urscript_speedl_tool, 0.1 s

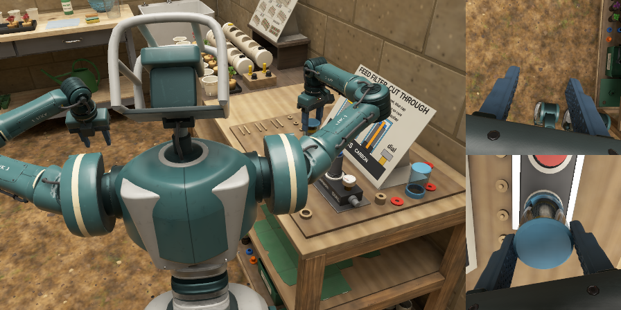R 248 672 1185, 0 100 0, -80 0 -60, 56. L -435 599 998, -5 94 34, 99 0 13, 51. Base. Camera 834, -2 55 83, 100 4 0

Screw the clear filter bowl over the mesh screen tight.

speedl(in_tool([0.000, 0.000, 0.000, -0.01, 0.00, 0.03]), a=5) # right
rq_move(89) # right
speedl(in_tool([0.000, 0.000, 0.000, 0.00, 0.00, 0.00]), a=5) # left
rq_move(137) # left
set_base([0.000, 0.000, 0.00])
